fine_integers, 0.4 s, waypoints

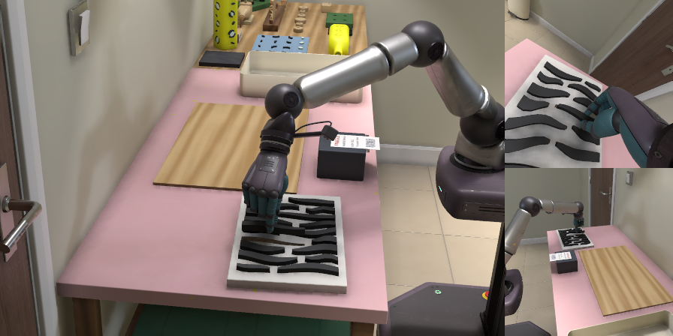R 534 495 54, 0 0 -100, 19 98 0, 2, tips 15 36 125, 16 60 126, 7 45 63, -10 42 57, -22 42 51. Base. Camera 428 1778 774, 10 -90 -42, -99 -12 2
53357,49521,5421,-3017,-31258,64,153,1508,3584,12497,1593,6003,12628,665,4473,6270,-1004,4206,5652,-2180,4206,5119,0,0,0

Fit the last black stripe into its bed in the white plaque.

53295,50415,4909,-2452,-31299,-41,0,1708,4684,12097,1748,4903,12221,663,4472,6256,-1004,4306,5552,-2108,4120,5164,0,-2,0
